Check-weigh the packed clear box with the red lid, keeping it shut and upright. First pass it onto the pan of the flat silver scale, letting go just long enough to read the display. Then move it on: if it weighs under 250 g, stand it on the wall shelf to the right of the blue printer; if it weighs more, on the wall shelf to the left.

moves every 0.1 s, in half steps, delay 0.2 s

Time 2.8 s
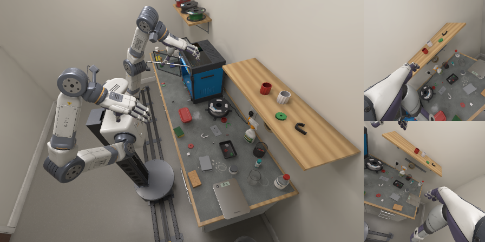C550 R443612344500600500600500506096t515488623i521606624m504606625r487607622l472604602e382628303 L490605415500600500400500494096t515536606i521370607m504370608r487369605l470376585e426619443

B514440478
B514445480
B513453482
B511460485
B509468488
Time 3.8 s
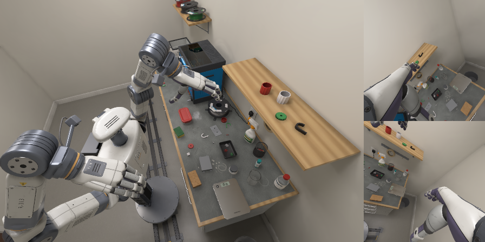C550 R447613291500600500600500494096t515488623i521606624m504606625r487607622l472604602e381628262 L502605356500600500400500505096t516536606i521370607m504370608r487369605l470376585e441619397

hold
hold
hold
L510512507t500498502i500504503m500502502r500504503l501502503
L520526527500498500500t500496505i500506504m500505504r500506505l501503503e478470575
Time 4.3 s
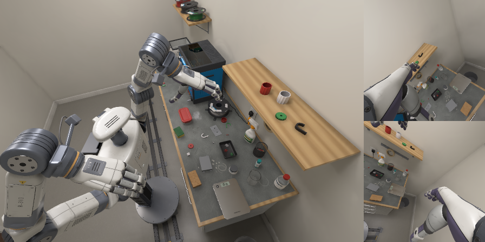C550 R447612292500600500600500495096t515488623i521606624m504606625r487607622l472604602e381628263 L502604358500600500400500505096t515536606i521370607m504370608r487369605l470376585e441619397

L527542550i500505504e482468607
L532552562i500501500m500501501e497480614
L540564572500498498500t500493504i500505503m500502501e511494622
L546574573500496498500t499500500i500501501m500501501e530508624
L551580575500494498500t500494503i500503502m500502501e542524624
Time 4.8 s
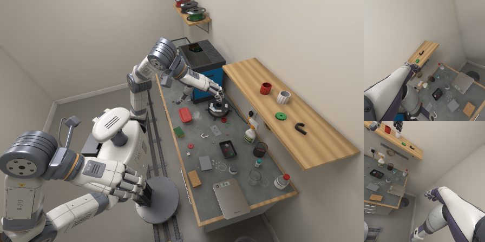C550 R447612292500600500600500495096t515488623i521606624m504606625r487607622l472604602e381628263 L507613367500600500400500504096t516532611i521375611m504374612r487375610l471380588e439614420

L549582579500494498500t500483508i500509504m500505502e549536619
L543582584502494498500t500502499i500498499m500500501l500500501e541540610
L539582588502494498500m500498500e524540601
L533582586500494498500e507536590
L529584584500494498500e509544588
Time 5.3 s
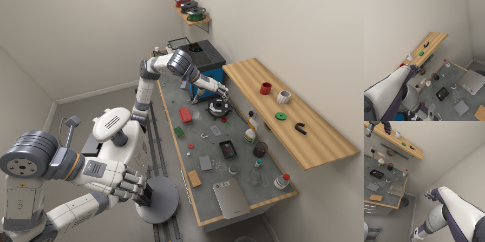C550 R447612292500600500600500494096t515488623i521606624m504606625r487607622l472604602e381628263 L519632386502600500400502500096t515524616i521379614m504377614r487375610l470379588e448621448

L523586585500494498500e511552589
L521586585502494498500
L515588587500492498500
L511588587500492498500
L503588588500492498500
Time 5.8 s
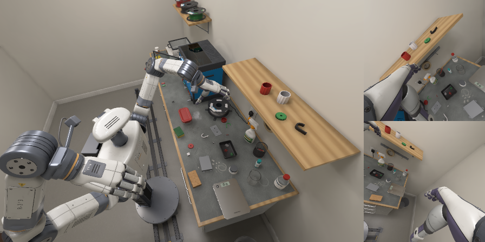C550 R447612292500600500600500494096t515488623i521606624m504606625r487607622l472604602e381628263 L526655408504600501400504494096t515531612i521376612m504375613r487375610l471380589e449633469

L497588586502494498500e485568579
L489588587502494498500e481574577
L485590587502492498500e473576576
L481588585500492498500e462574568
L475588584500492498500e464588566
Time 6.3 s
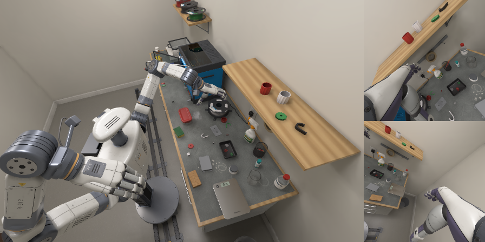C550 R447612292500600500600500494096t515488623i521606624m504606625r487607622l472604602e381628263 L525676429506600501401507488096t515531612i521376612m504375613r487375610l471380589e444650488

L467586582500494498500e458600565
L461586582502494498500
L457586581502494498500
L453584579502494498500
L448580575500494500500
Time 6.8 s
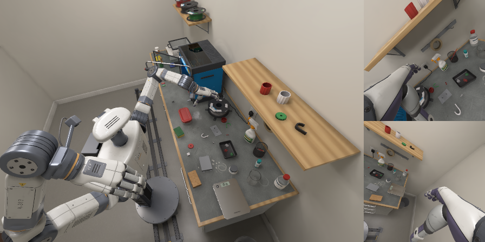C550 R447612292500600500600500494096t515488623i521606624m504606625r487607622l472604602e381628263 L518695448508600502402509483096t515531612i521376612m504375613r487375610l471380589e433673503

L442580576500494500500
L438580574500494500500
L434578570500494498500
L432576568502494498500e405630486
L428574568e402630470
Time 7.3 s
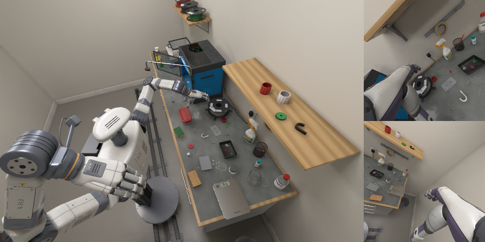C550 R447612292500600500600500494096t515488623i521606624m504606625r487607622l472604602e381628263 L505715466510600502403510478096t515531612i521376612m504375613r487375610l471380589e413702508

L426574567500496500500e397622456
L424574567500496500500e390608444
L426578565e392596432
L430580562e397578426
L443588554
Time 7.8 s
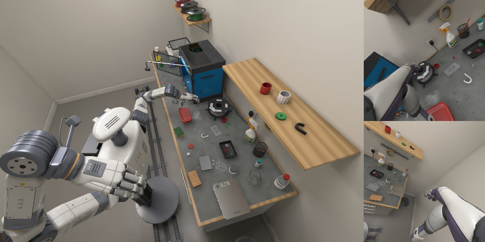C550 R447612292500600500600500494096t515488623i521606624m504606625r487607622l472604602e381628263 L487733482511599503404511475096t515531612i521376612m504375613r487375610l471380589e387730497

L456592543e413512449
L476590530e426476472
L487582521e443456491
L499568512e466456504
L502554506e481464509
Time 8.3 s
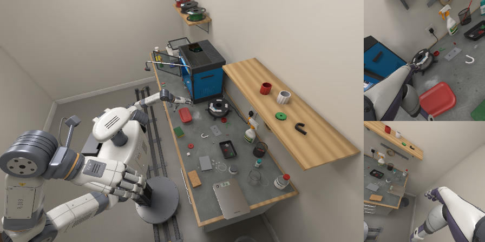C550 R447612292500600500600500494096t515488623i521606624m504606625r487607622l472604602e381628263 L476755493511599503404511475096t515531612i521376612m504375613r487375610l471380589e368732487

L504532502e492478508
Le496488504
hold
hold
hold
